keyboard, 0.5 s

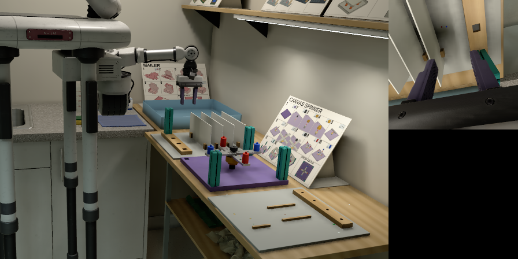R 0 443 2061, 0 100 0, -94 0 -35, 48. Base. Camera 644, 2 27 96, 100 -6 0

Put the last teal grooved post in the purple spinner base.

> a78 f11 w51
